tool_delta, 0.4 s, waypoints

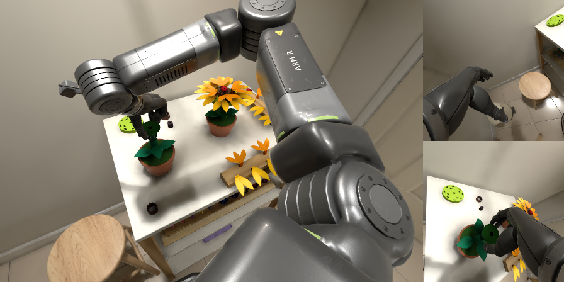R -155 387 394, 5 100 1, 20 -2 98, 48, tips 15 14 124, 24 78 125, 6 77 126, -10 41 65, -21 39 59. L -468 271 4, 0 100 1, 60 0 -80, 96, tips 15 12 123, 21 -106 124, 4 -106 125, -13 -107 122, -28 -104 102. Base. Head -47 46. Camera 1366, 3 74 67, 100 -4 0

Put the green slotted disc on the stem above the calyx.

R501499522500500500502t499500500i500501501m500503500r500500501l500500501 L500500500 B500500500 E501500
